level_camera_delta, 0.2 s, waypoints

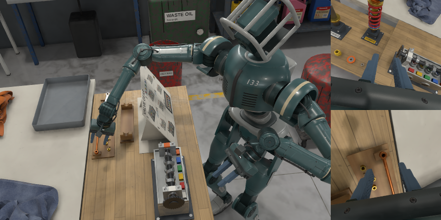R -379 1167 1045, -37 93 -3, -92 -37 -8, 50. L 130 924 641, -73 64 -25, -33 0 94, 29. Base. Camera 1257, -4 68 73, 100 5 0

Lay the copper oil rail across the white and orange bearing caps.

R495512516500500500474 L500500500 B500500500
